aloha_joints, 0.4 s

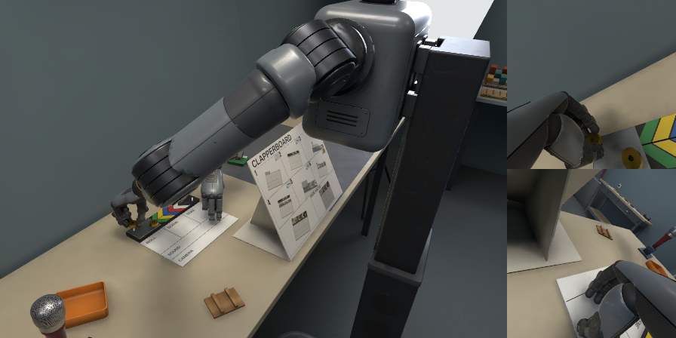R joints 57 30 -93 77 112 -43 -84, 428 -14 20, 0 0 -100, -50 87 0, 34, tips 17 22 123, 26 72 125, 6 72 124, -13 40 66. L joints 37 44 -79 83 9 -53 96, 579 187 48, -1 1 -100, -97 -25 1, 16, tips 17 -30 124, 25 -62 124, 6 -62 124, -14 -43 56. Torso joints 854. Base. Camera -115 779 711, 41 -77 -49, -87 -49 4
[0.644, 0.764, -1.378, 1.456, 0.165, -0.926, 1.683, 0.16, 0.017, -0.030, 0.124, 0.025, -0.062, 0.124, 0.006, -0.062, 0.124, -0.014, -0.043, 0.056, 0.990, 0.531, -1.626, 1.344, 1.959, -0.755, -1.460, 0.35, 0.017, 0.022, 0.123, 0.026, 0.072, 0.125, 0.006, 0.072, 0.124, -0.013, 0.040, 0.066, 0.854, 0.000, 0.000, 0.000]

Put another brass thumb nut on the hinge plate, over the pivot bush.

[0.637, 0.762, -1.377, 1.449, 0.146, -0.918, 1.694, 0.01, 0.018, -0.046, 0.119, 0.024, -0.056, 0.123, 0.006, -0.052, 0.120, -0.014, -0.043, 0.056, 0.974, 0.522, -1.617, 1.319, 1.969, -0.763, -1.486, 0.37, 0.018, 0.020, 0.124, 0.026, 0.072, 0.125, 0.006, 0.072, 0.124, -0.013, 0.040, 0.066, 0.853, 0.000, 0.000, 0.000]
